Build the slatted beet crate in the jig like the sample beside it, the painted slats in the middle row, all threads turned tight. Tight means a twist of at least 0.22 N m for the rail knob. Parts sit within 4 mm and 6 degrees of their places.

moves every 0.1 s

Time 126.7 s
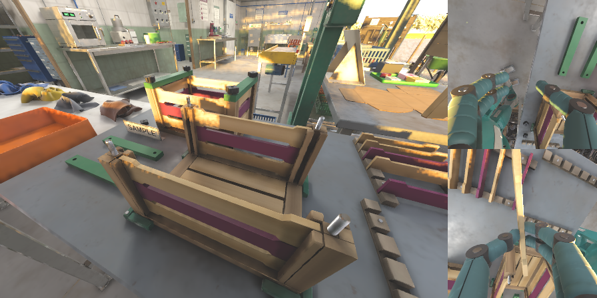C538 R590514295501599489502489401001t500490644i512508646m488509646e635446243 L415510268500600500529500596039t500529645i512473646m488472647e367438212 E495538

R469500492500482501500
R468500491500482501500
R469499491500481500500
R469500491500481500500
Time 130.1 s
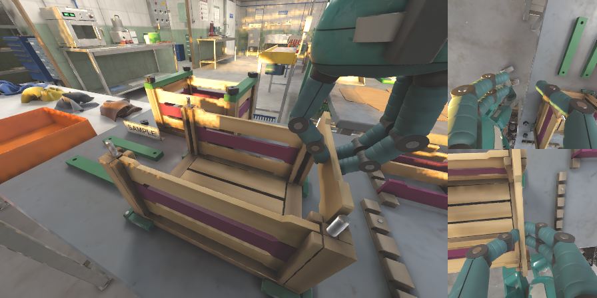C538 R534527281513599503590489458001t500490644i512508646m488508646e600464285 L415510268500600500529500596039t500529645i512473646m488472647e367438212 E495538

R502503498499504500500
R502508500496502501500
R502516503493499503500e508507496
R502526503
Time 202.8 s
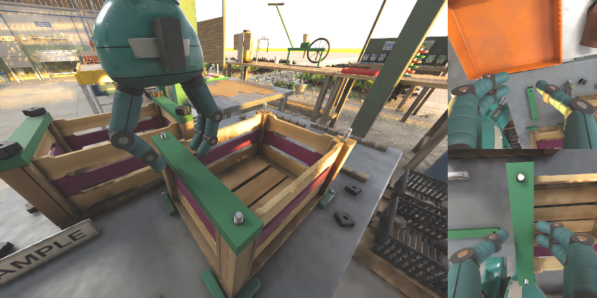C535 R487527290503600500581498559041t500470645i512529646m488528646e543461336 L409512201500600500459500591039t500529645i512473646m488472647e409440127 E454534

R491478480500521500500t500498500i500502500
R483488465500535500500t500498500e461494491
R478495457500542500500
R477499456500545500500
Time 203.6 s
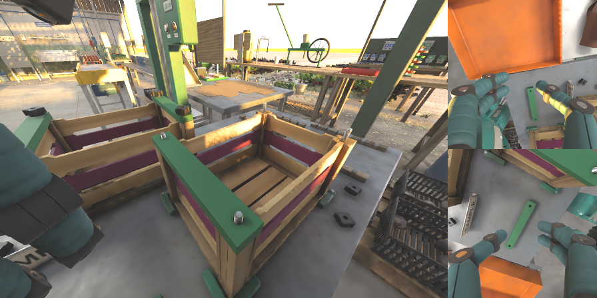C535 R471522259501600500589499454045t500468645i512530646m488531646e510459324 L409512201500600500459500591039t500529645i512473646m488472647e409440127 E454534

R488504475500527500500
R487511474500527500500
R488527476500524500500
R491541482500519501500
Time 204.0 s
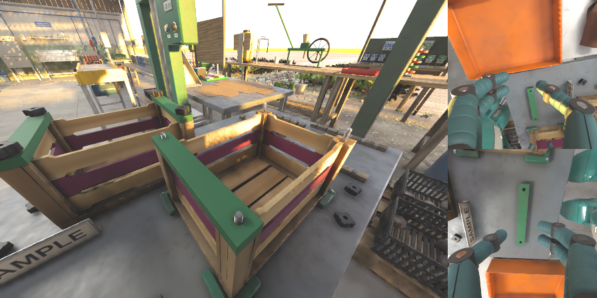C535 R466531249501600500566500425045t500468645i512530646m488531646e499464315 L409512201500600500459500591039t500529645i512473646m488472647e409440127 E454534

R495549491500510501500e493528491
R499549498e499527495
R500543500e501525497
R500533500
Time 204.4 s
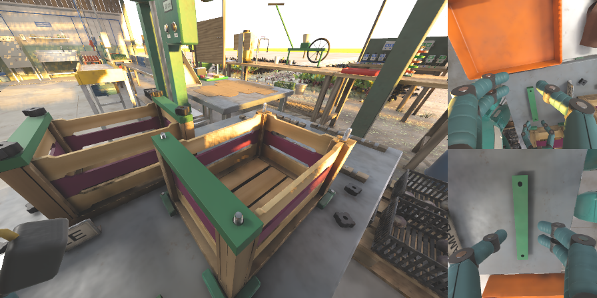C535 R465551247500600500562500421045t500468645i512530646m488531646e497476312 L409512201500600500459500591039t500529645i512473646m488472647e409440127 E454534

R500518500
hold
hold
R500501500
R499512500499501500500
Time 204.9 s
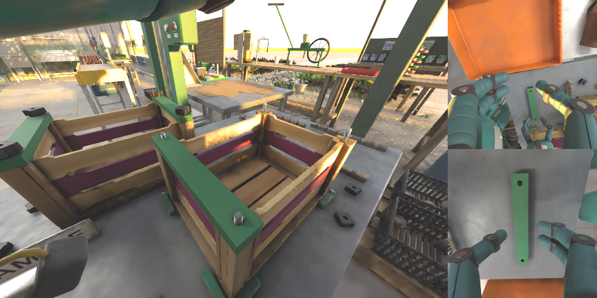C535 R465554247500600500562500421045t500468645i512530646m488531646e497479311 L409512201500600500459500591039t500529645i512473646m488472647e409440127 E454534

R498523500499502500500
R499528500
R499528501t500504500i500496500m500496500
R499525500t500512500i500488500m500489500
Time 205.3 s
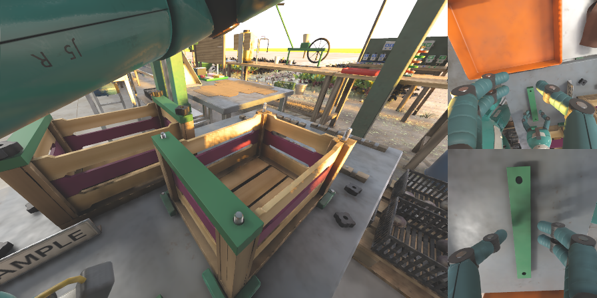C535 R464565248500600500560500420044t500469645i512530646m488530646e498486310 L409512201500600500459500591039t500529645i512473646m488472647e409440127 E454534

R500520500m500489500
R500511500t500505500i500497500m500496500
R500504500t500508497i500494498m500495498
Rt500520491i500485494m500486495
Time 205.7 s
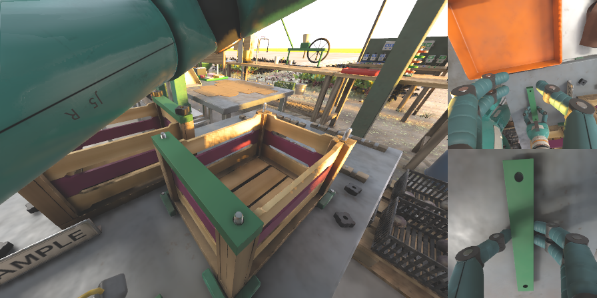C535 R464571248500600500560500420029t500477645i512523647m488523646e499489309 L409512201500600500459500591039t500529645i512473646m488472647e409440127 E454534

Rt500530485i500476490m500477491
hold
Rt500529486i500475490m500476491
R500498500
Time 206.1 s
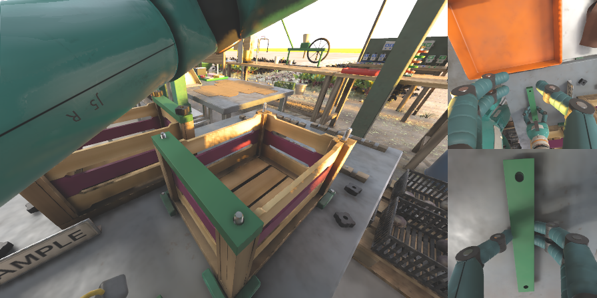C535 R464571248500600500560500420025t500479644i512522646m488522646e499490309 L409512201500600500459500591039t500529645i512473646m488472647e409440127 E454534

R500487500
R500473501
R500459501e496472506
R500450500
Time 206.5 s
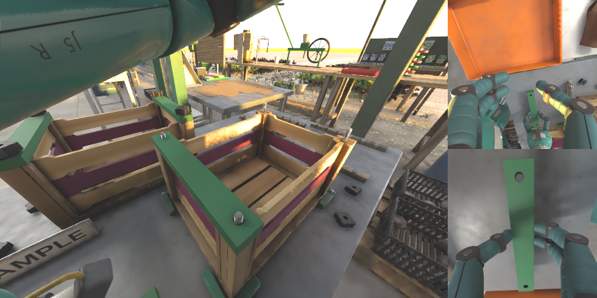C535 R464560248500600500560500420025t500479644i512522646m488522646e498483311 L409512201500600500459500591039t500529645i512473646m488472647e409440127 E454534

R500445501
R502445503500499499500
R505447508501496499500
R509450515500493500500
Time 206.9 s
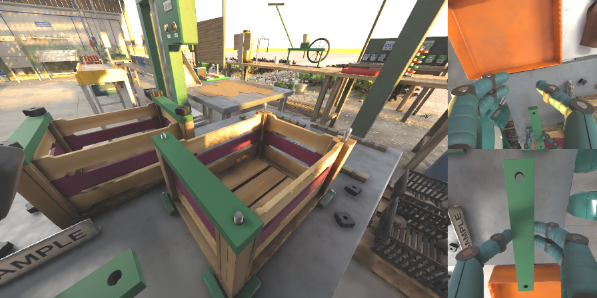C535 R465536249500600500562500422025t500479644i512522646m488522646e499468314 L409512201500600500459500591039t500529645i512473646m488472647e409440127 E454534

R515458525500488500500
R519467534500484500500
R521478538500482500500
R521488538500482500500e541489524
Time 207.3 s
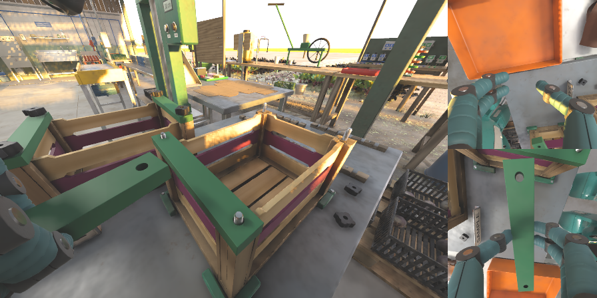C535 R473521263499600500578500437025t500479644i512522646m488522646e513458325 L409512201500600500459500591039t500529645i512473646m488472647e409440127 E454534

R520495533500483499500e538493520
R518499530500485500500e536497516
R519500532501484500500e540498515
R522500535501482500500e545498513
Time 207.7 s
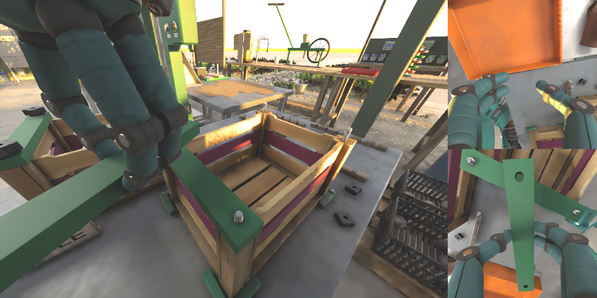C535 R482520277500600500591500459025t500479644i512522646m488522646e531456333 L409512201500600500459500591039t500529645i512473646m488472647e409440127 E454534

R525500535500481500500e549496511
R527501535500481500500
R528500534500481500500
R528499533501481500500
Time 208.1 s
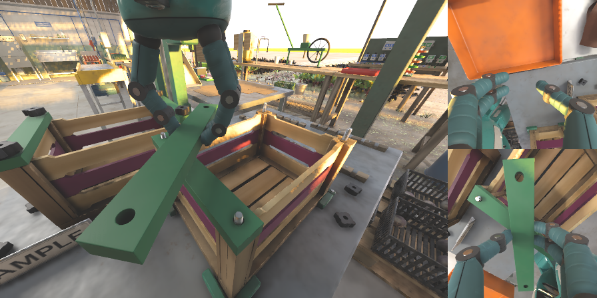C535 R494520292500600499599500486025t500479644i512522646m488522646e553455337 L409512201500600500459500591039t500529645i512473646m488472647e409440127 E454534

R529500532501481500500
R531500531500481500500
R533500530500481500500
R533500529500480500500
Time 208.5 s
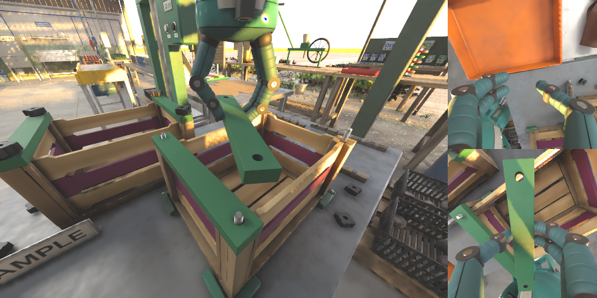C535 R508520305500600500599500514025t500479644i512522646m488522646e576451333 L409512201500600500459500591039t500529645i512473646m488472647e409440127 E454534

R533500528501480500500
R534500528501481500500
R535500528500481499500
R534501527500481500500
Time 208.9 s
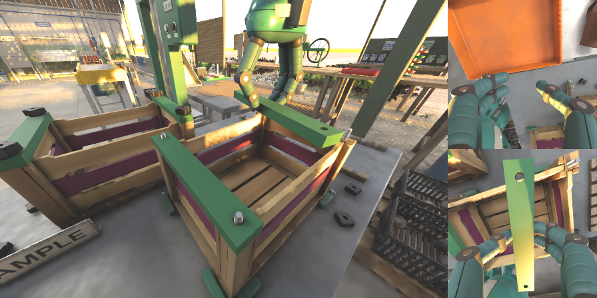C535 R524520318500600500591500542025t500479644i512522646m488522646e595445324 L409512201500600500459500591039t500529645i512473646m488472647e409440127 E454534

R530505524501483500500
R525508520501486500500
R515506511500492500500
R505502504
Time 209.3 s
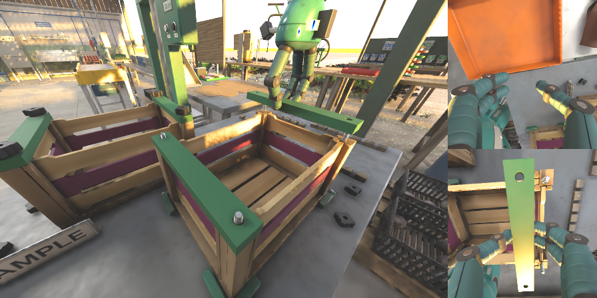C535 R534522325500600500581500559025t500479644i512522646m488522646e604441316 L409512201500600500459500591039t500529645i512473646m488472647e409440127 E454534

hold
hold
hold
R507500506500499499500
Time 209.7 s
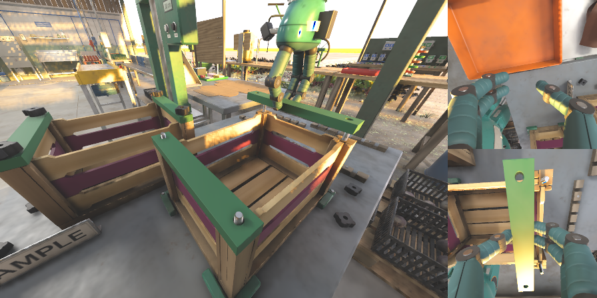C535 R535522326500600500580500560025t500479644i512522646m488522646e604441316 L409512201500600500459500591039t500529645i512473646m488472647e409440127 E454534

R515501512500499498500
R517503513500500497500
R515505511
R509507507
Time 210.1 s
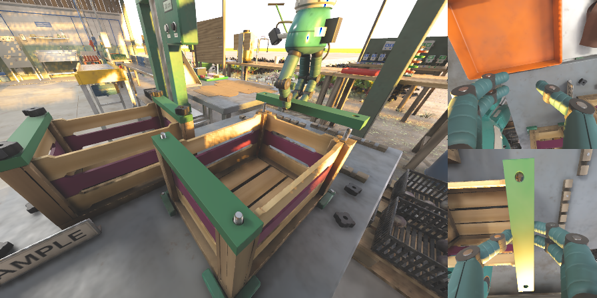C535 R542524331503600500580498560025t500479644i512522646m488522646e606439313 L409512201500600500459500591039t500529645i512473646m488472647e409440127 E454534

R503508502501500499500
R500508500
R500507500
R500504500
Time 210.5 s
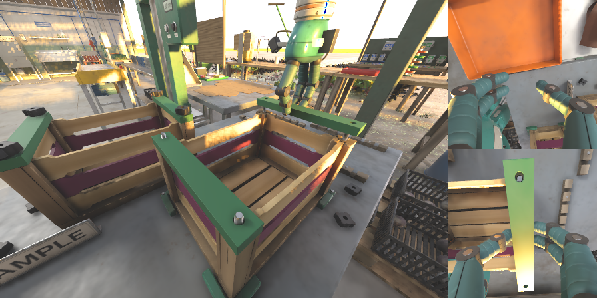C535 R542527331504600500580496560025t500479644i512522646m488522646e606440314 L409512201500600500459500591039t500529645i512473646m488472647e409440127 E454534

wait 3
R500500500
hold
hold
R500504500
R500509500t500522491i500480493m500481493
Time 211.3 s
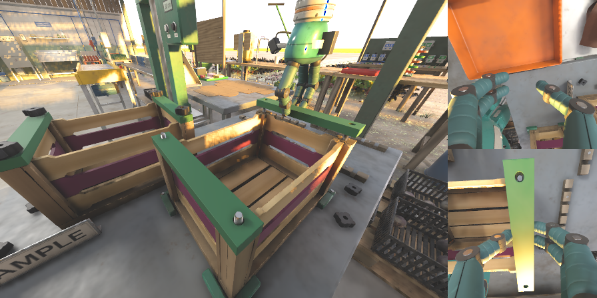C535 R542528331504600501580496560025t500479644i512522646m488522646e606440315 L409512201500600500459500591039t500529645i512473646m488472647e409440127 E454534

R500511500t500508497i500493498m500493498
R500510500t500499500i500501500m500501500
Rt500498500i500502500m500502500
R500502500t500498500i500503500m500503500
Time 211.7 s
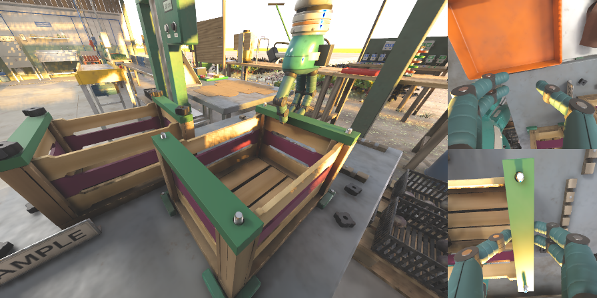C535 R542531331504600501580496560030t500477645i512524646m488524646e605442316 L409512201500600500459500591039t500529645i512473646m488472647e409440127 E454534

R500501500t500497500i500504500m500504500
Rt500495500i500504500m500504500
hold
R500498500t500496501
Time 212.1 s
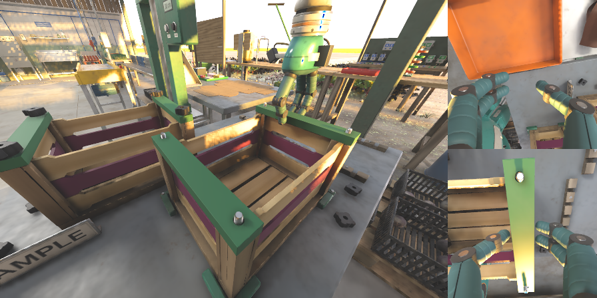C535 R542532331504600501580496560038t500472645i512528646m488528646e605442316 L409512201500600500459500591039t500529645i512473646m488472647e409440127 E454534

R500488500
R500478500
R500470500t500504499i500498500m500498500
R500467499t500501500i500501500m500501500
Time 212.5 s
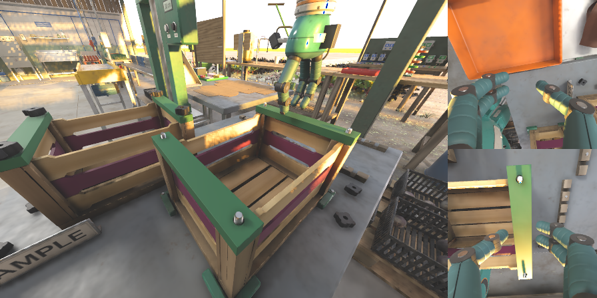C535 R542523331504600501580496560040t500471645i512528646m488528646e607439313 L409512201500600500459500591039t500529645i512473646m488472647e409440127 E454534

R498474498499501500500t500503499i500498500m500498500
R498484498t500499501i500500501m500500501
R499492499
Ri500501500
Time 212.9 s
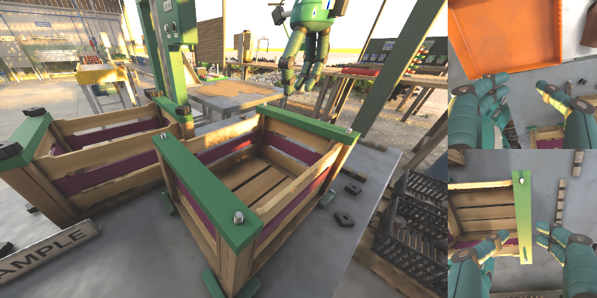C535 R541515330504600500580497559039t500471646i512527647m488528647e608437311 L409512201500600500459500591039t500529645i512473646m488472647e409440127 E454534

hold
hold
B500499498
B499495494
R500500500 B497489487
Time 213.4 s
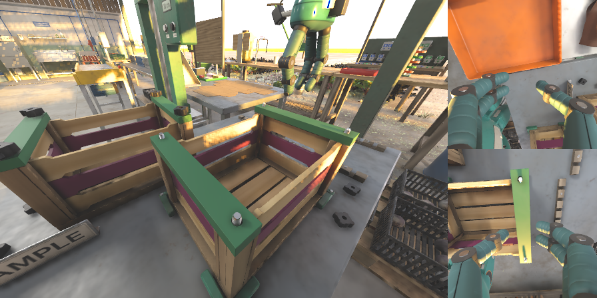C534 R541515330504600500580497559040t500471646i512528646m488528647e608437311 L409512201500600500459500591039t500529645i512473646m488472647e409440128 E454534

B496483480
B495479473
B494475468
B493471463
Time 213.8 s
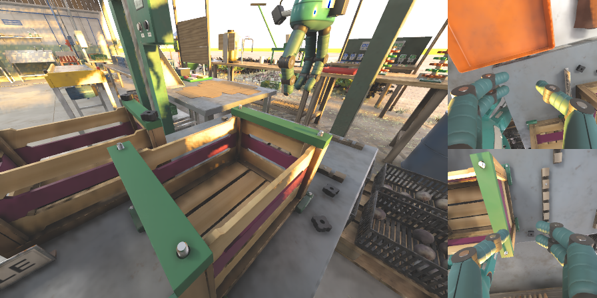C535 R541515330504600500580497559040t500471646i512528646m488528647e608437311 L409512201500600500459500591039t500529645i512473646m488472647e409440127 E454534

B492468459
B491466457
B491465456
B491464455
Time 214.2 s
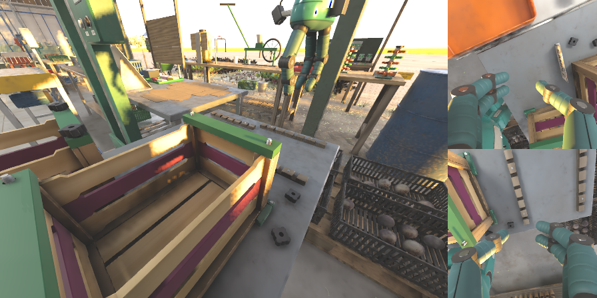C535 R541515330504600500580497559040t500471646i512528646m488528647e608437311 L409512201500600500459500591039t500529645i512473646m488472647e409440127 E454534

B491465456
B492467458
B493470461
B493473465
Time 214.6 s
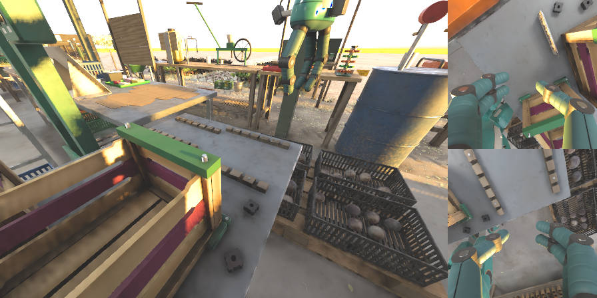C535 R541515330504600500580497559040t500471646i512528646m488528647e608437311 L409512201500600500459500591039t500529645i512473646m488472647e408440127 E454534

B494477471
B495481476
B497486482
B498491489
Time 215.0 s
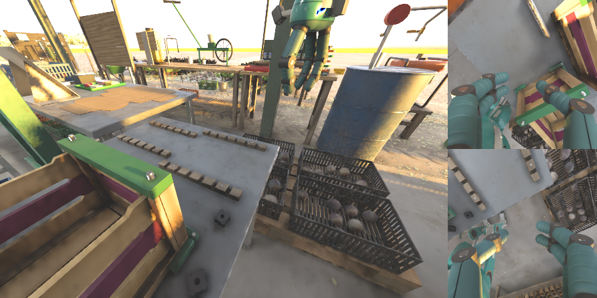C535 R541515330504600500580497559040t500471646i512528646m488528647e609437311 L409512201500600500459500591039t500529645i512473646m488472647e408440128 E454534

hold
hold
hold
E510500
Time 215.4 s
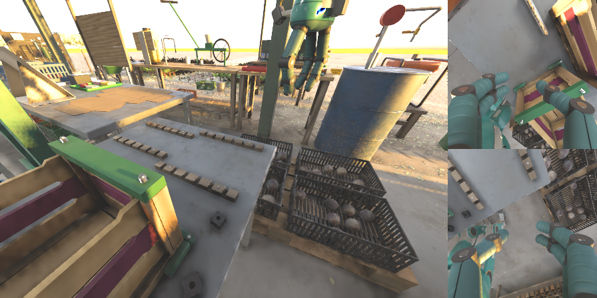C535 R541515330504600500580497559040t500471646i512528646m488528647e608437311 L409512201500600500459500591039t500529645i512473646m488472647e409440128 E454534

E533501
E566502
E598504
E623505
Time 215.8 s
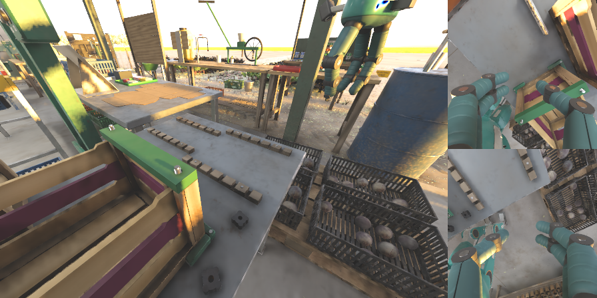C535 R564515318504600499592497539040t500471646i512528646m488528647e624437285 L406512223500600500481500598039t500529645i512473646m488472647e389440151 E467535

E635505
E633505
E617504
E588503
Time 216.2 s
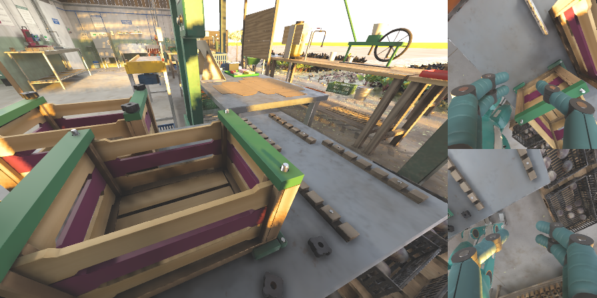C536 R604514270503600497599497484040t500471646i512528646m488528647e637437209 L419511275500600500537500593039t500529645i512473646m488472647e366439224 E500536

E552502
hold
hold
hold
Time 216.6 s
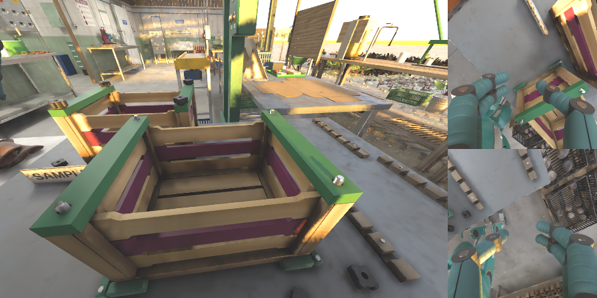C537 R610514251502600497594497466040t500471646i512528646m488528647e631436185 L429511289500600500553500585039t500529645i512473646m488472647e368439248 E510536

hold
hold
hold
R487501508500503500500 L493502512500498500500
R473502516500506500500 L485505525500495500500
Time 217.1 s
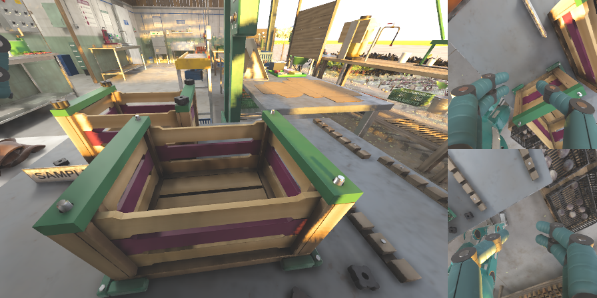C537 R606515253502600497593497463040t500471646i512528646m488528647e632437187 L427512292500600500551500586039t500529645i512472646m488472647e368439249 E510536

R463503524501508500500 L478508536500493500500
R457503527501509501500 L474509542500491500500
R453503527500510501500 L473509544500491500500
R452503525500511500500 L473509544500491500500
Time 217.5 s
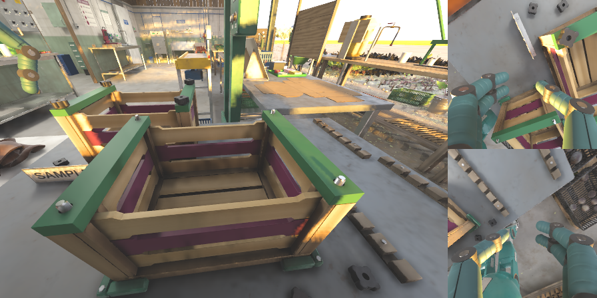C537 R588516265501600497587498451040t500471646i512528646m488528647e635447208 L416516310500600499540501592039t500529645i512472646m488472647e369441253 E510536

R450504521501511500500e491519556 L473509544501491500500
R448504515501511501500 L473509544501491500500
R447504506501511501500 L474508543501491500500
R448505498500511500500 L475509541500491500500
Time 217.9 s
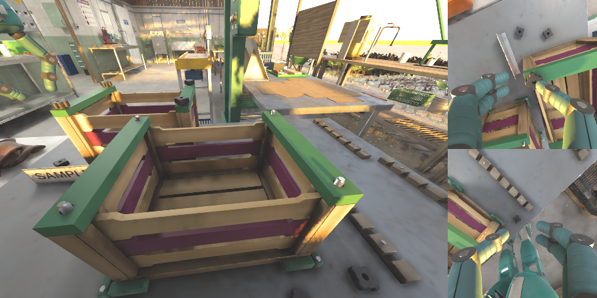C537 R565518270501600498578498437040t500471646i512528646m488528647e630456231 L405520329501600499527501596039t500529645i512472646m488472647e373444262 E510536

R451503492500511500500 L479507535501492501500
R455503487501510500500 L482507530501494501500
R461504484501509501500 L482512531501494500500e514508521
R465506483500508501500 L480521534501493500500
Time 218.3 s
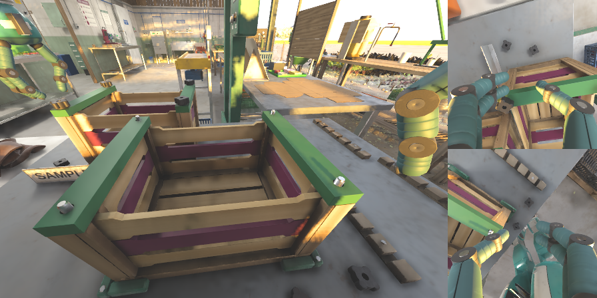C537 R546520265501600499568499426040t500471646i512528646m488528647e619461249 L396525344501600499517500599039t500529645i512472646m488472647e379448272 E510536

R464514483500508500500e471511532 L482531531501494500500
R461523482500508500500 L485542523500495500500
R466534484500507501500 L491549514
R475543487500505501500 L496549506501499501500
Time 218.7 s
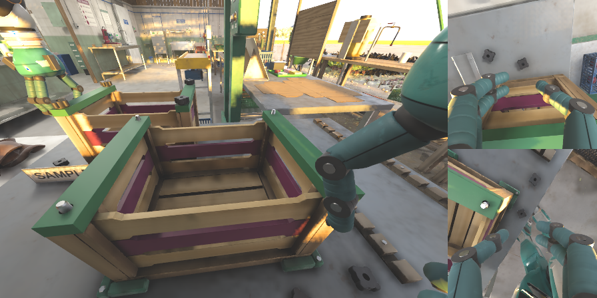C537 R531532258501600500560499420040t500471646i512528646m488528647e606469262 L391544352501600499511501599039t500529645i512472646m488472647e387459281 E510536

R485549492500503500500 L499543502
R493551497500502500500 L500534500
R498546499 L500519500
R500536500e500521494 L500506500
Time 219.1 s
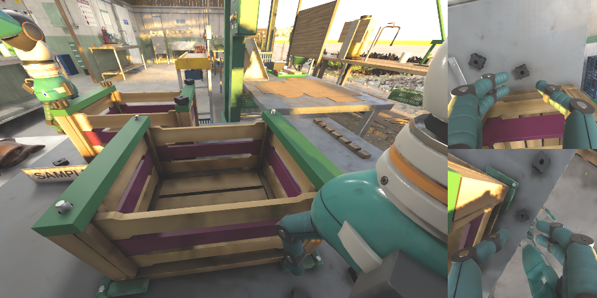C537 R528552257501600499558499418040t500471646i512528646m488528647e601485262 L391556353500600500511500599039t500529645i512472646m488472647e389468284 E510536

R500520500501500501500e501509497
Re501503499
hold
hold
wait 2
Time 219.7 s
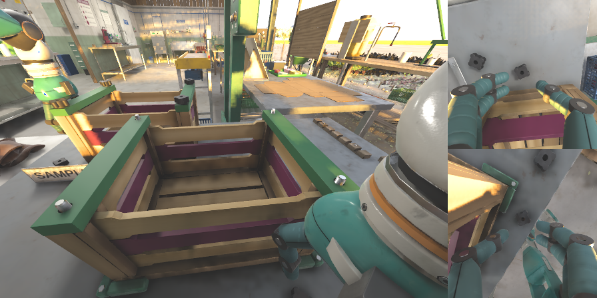C537 R528555257500600500558500418040t500471646i512528646m488528647e601487262 L391555353500600500511500599039t500529645i512472646m488472647e389467284 E510536

L501500500
R501500500
hold
hold
hold
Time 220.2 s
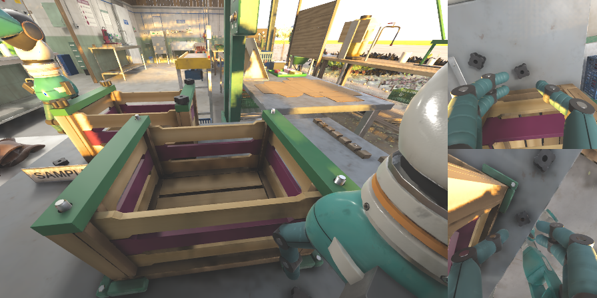C537 R528555257500600500558500418040t500471646i512528646m488528647e601487262 L391555353500600500511500599039t500529645i512472646m488472647e389467284 E510536

R499510500500503500500 L499511501500499500500
R499521500500507500500 L497522501500498500500
R499525499499506500500 L497527500500498500500
R499523500500504500500t500505499i500496500m500495499 L498524501t500497500i500503500m500505500
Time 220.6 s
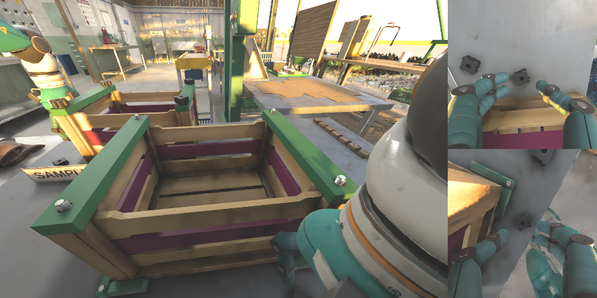C537 R528562257500600500552499415040t500471646i512528646m488528647e601493260 L390563353500600500509500600039t500529645i512472646m488472647e391472285 E510536

R500521500t500512499i500488500m500489499 L499522501t500489500i500511500m500511500
R500518500t500508498i500495499m500494499 L499518500t500491500i500508500m500507500
R500510500t500502500i500498500m500498500 L500510500t500492498i500506499m500506498
R500503500t500502500i500498500m500498500 Lt500498500i500502500m500503500
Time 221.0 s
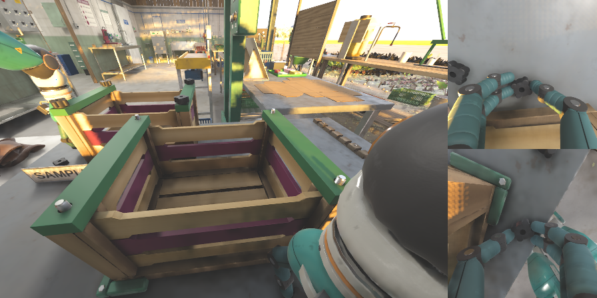C537 R528570257500600500551500414024t500480645i512521646m488520646e600497258 L390570353500600500509500600022t500520645i512481646m488481646e394478286 E510536

Rt500512496i500490497m500491497 Lt500495499i500504499m500505499
Rt500524489i500481493m500482493 Lt500484494i500512496m500513496
Rt500527486i500477491m500479491 Lt500474487i500520492m500521491
Rt500522489m500486495 L500501501t500477488i500516493m500522491
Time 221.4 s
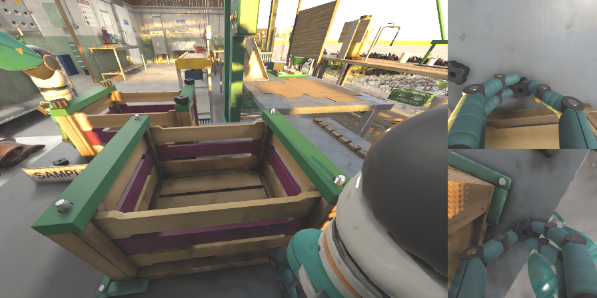C537 R528570257500600500551500414010t500486643i512519646m488508642e600497258 L390570353500600500509500600011t500514643i512491643m488481646e394478286 E510536

Rt500520490i500476490m500492497 Lt500481491i500508497m500521492
Rt500518491i500478492m500494498 Lt500484493i500504499m500519493
R500498500t500516493i500481494m500496499 L500499500t500487495i500502500m500517495
R500488500t500514494i500482494m500497499 L500489500t500488496i500502500m500516495
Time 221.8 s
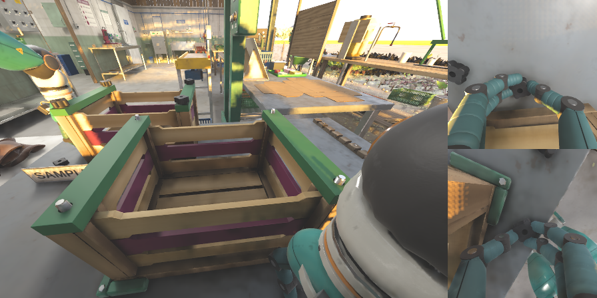C537 R528570257500600500551500414010t500487643i512520646m488508643e600497258 L390570353500600500509500600011t500514643i512492643m488481646e394478286 E510536

R500475501t500511496m500498500 L500476500t500489496i500501500m500515495
R501460500t500506498i500485495m500502501e502475509 L499461500t500491497i500501500m500515495
R500451499t500505498i500486495e502468511 L500452499t500493498i500499501m500513496
R500447500t500506498i500487496 L500447500t500495498i500497501m500511496
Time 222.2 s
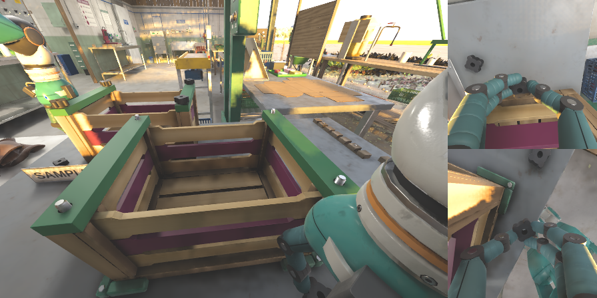C537 R528554257500600501551500414012t500485644i512520646m488509643e601487262 L390555353500600501508499600012t500515644i512491644m488480647e389467284 E510536

R501447500t500508497i500485495m500500501 L500448499t500496498i500496501m500510497
R501447502499497500500t500509497m500499500 L503449499499498500500t500498499i500495501m500509497e494471493
R501448506499491499500 L508449498499495500500t500499500m500508498e496472494
R502455516500478499500i500487496 L519454496500489499500t500498499i500499500m500510497e496475492
